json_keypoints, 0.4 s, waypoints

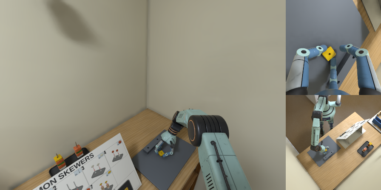R 587 -36 32, -14 48 -87, 71 66 25, 39, tips 0 -28 146, 23 13 146, -24 14 146. Base. Camera 58 191 738, 87 -19 -47, -21 -98 0
{"arm": {"points": [604.1, -93.8, 135.6, 566.2, -55.8, 24.3, 608.1, -16.9, 38.9], "thumb": [0.0, -27.9, 145.9], "index": [23.5, 13.4, 145.8], "middle": [-23.8, 13.8, 145.9]}, "base": [0.0, 0.0, 0.000]}

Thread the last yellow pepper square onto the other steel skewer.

{"arm": {"points": [607.3, -87.7, 164.4, 577.7, -42.5, 55.6, 604.6, -18.1, 64.8], "thumb": [0.0, -23.1, 144.3], "index": [17.7, 10.6, 143.7], "middle": [-18.5, 10.0, 143.7]}}
